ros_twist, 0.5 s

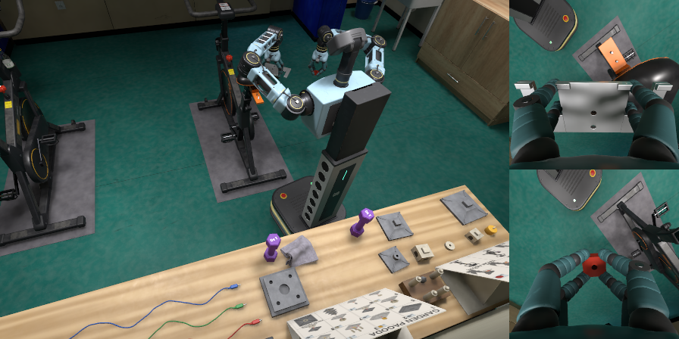R 383 -143 223, 0 0 -100, 74 67 0, 10, tips 19 -13 131, 19 14 131, -19 14 131, -19 -13 131. L 492 95 224, 0 -1 -100, 74 67 -1, 90, tips 18 53 132, 19 -54 132, -19 -55 132, -19 54 132. Base. Camera -765 918 1206, 53 -32 -78, -47 -88 4

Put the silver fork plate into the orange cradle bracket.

right_twist: {linear: {x: 0.000, y: -0.001, z: 0.000}, angular: {x: 0.00, y: 0.00, z: 0.00}}
right_gripper: {position: 0.008}
right_thumb: {thumb_x: 0.000, thumb_y: 0.000, thumb_z: 0.000}
right_index: {index_x: 0.000, index_y: 0.000, index_z: 0.000}
right_middle: {middle_x: 0.000, middle_y: 0.000, middle_z: 0.000}
right_ring: {ring_x: 0.000, ring_y: 0.000, ring_z: 0.000}
left_twist: {linear: {x: 0.000, y: -0.001, z: 0.000}, angular: {x: 0.00, y: 0.00, z: 0.00}}
left_gripper: {position: 0.075}
left_thumb: {thumb_x: 0.000, thumb_y: 0.000, thumb_z: 0.000}
left_index: {index_x: 0.000, index_y: 0.000, index_z: 0.000}
left_middle: {middle_x: 0.000, middle_y: 0.000, middle_z: 0.000}
left_ring: {ring_x: 0.000, ring_y: 0.000, ring_z: 0.000}
cmd_vel: {linear: {x: 0.005, y: -0.026}, angular: {z: 0.083}}
